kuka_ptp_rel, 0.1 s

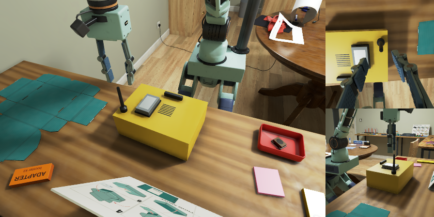R joints 4 28 -32 70 15 85 140, 523 -220 235, 1 0 -100, 10 -99 0, 54. Torso joints 229. Base. Camera 905 56 545, -66 -25 -71, -32 95 -4

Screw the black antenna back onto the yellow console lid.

PTP_REL {A1 0.15, A2 -3.01, A3 1.54, A4 1.13, A5 -2.03, A6 1.65, A7 -9.69}
